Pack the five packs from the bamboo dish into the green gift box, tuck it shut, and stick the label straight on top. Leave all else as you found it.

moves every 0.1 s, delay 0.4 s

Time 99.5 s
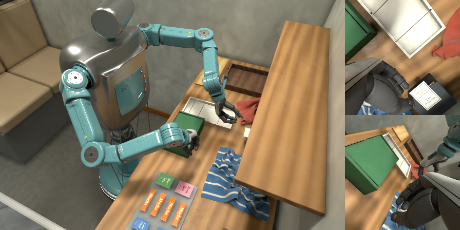C545 R522703402524596490548497588016t515532625i521562625m504562625e436681378 L575702449585542469539409486020t515471625i521436625m504435625e538647525

L490502505
L495514504
L503525501
L507526498
L507518497
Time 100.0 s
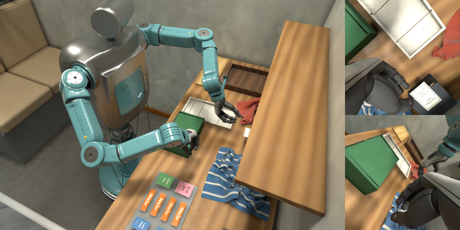C545 R522703401524597490548497588016t515532625i521562625m504562625e436681378 L574702449585542469540409486020t515471625i521436625m504435625e539647526

L504509498
hold
hold
hold
L502503499
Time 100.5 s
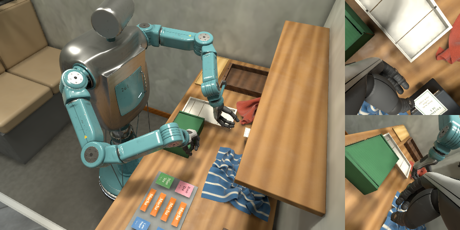C545 R522704401524597490548497588016t515532625i521562625m504562625e436681378 L576712449585542469540409486020t515471625i521436625m504435625e538652525

L506508499
L511515497
L515519496500501500500
L519518494
L521514493500501500500
L519508493
